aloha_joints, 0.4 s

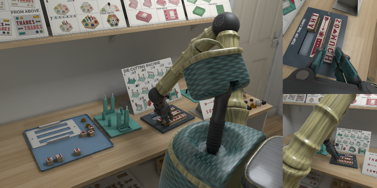R joints 156 30 -2 130 -87 -57 -22, 550 -480 68, 2 -54 -84, -98 15 -12, 26. Torso joints 529. Camera -225 672 914, 58 -68 -45, -75 -66 3
[2.716, 0.530, -0.031, 2.262, -1.520, -0.992, -0.385, 0.23, 0.529]

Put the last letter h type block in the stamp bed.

[2.704, 0.529, -0.046, 2.285, -1.583, -0.962, -0.323, 0.00, 0.529]
